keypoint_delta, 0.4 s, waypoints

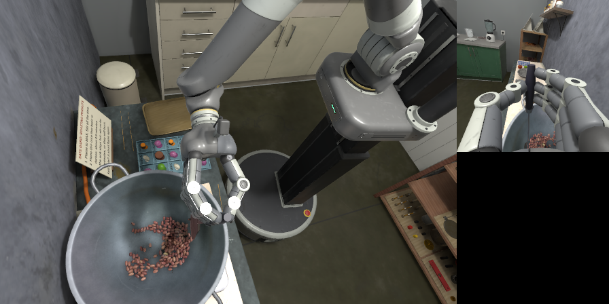R 62 467 132, 18 18 -97, -97 -11 -20, 9, tips 0 -22 175, 30 11 178, 0 11 178, -30 11 178. Base. Camera 950, 16 86 49, 98 -18 0

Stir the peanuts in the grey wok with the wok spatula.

R490529500491501498509503502t500528487i500484492m500481490r500486494 B501500500
